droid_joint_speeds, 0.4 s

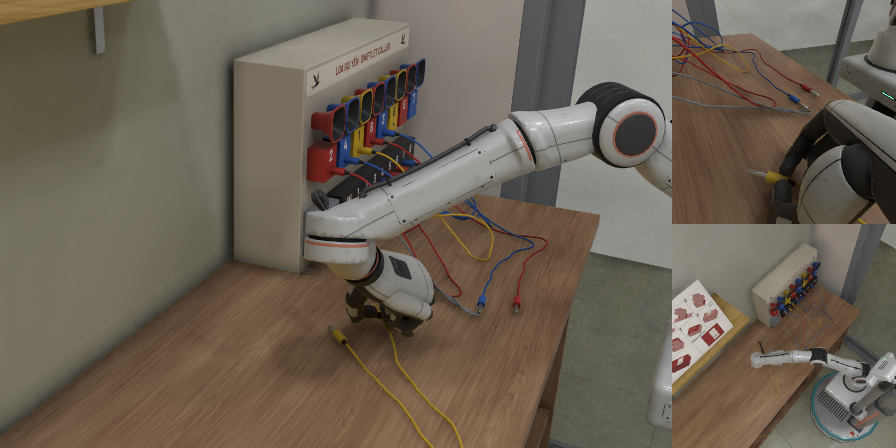R joints -37 50 67 -71 123 145, 614 216 21, 36 -34 -87, -71 -70 -2, 0, tips 24 52 154, 26 79 157, 9 64 90, -14 60 80, -31 59 72. Torso joints 425. Base. Camera 166 1379 684, 39 -84 -37, -90 -43 4

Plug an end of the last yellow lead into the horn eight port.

[-0.07, -0.75, 0.77, 0.05, -0.27, 0.01, 1.00, 0.000, 0.000, 0.000, 0.000, 0.000, 0.000, 0.000, 0.000, 0.000, 0.000, 0.000, 0.000, 0.000, 0.000, 0.000, 0.000, 0.000, 0.000, 0.000]
